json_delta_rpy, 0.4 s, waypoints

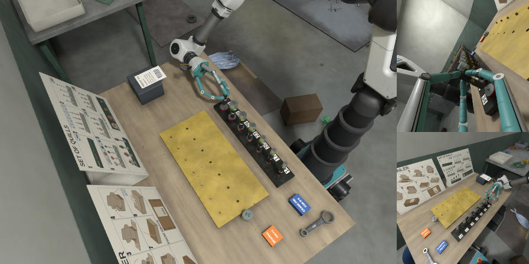R 344 -359 109, -3 100 -4, 0 -4 -100, 12, tips 0 -10 199, 12 7 199, -11 8 199. Base. Camera 765 130 946, -25 -43 -87, -82 57 -4

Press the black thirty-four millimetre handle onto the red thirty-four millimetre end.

{"arm": {"position": {"x": 0.3, "y": 0.6, "z": -7.5}, "rotation": {"roll": 0.9, "pitch": 0.8, "yaw": 0.1}, "grip": 0.00, "thumb": {"thumb_x": 0.0, "thumb_y": 5.0, "thumb_z": -2.0}, "index": {"index_x": -18.5, "index_y": -6.2, "index_z": -6.6}, "middle": {"middle_x": 16.5, "middle_y": -5.9, "middle_z": -6.0}}, "base": {"forward": 0.0, "left": 0.4, "turn_left": 0.0}}
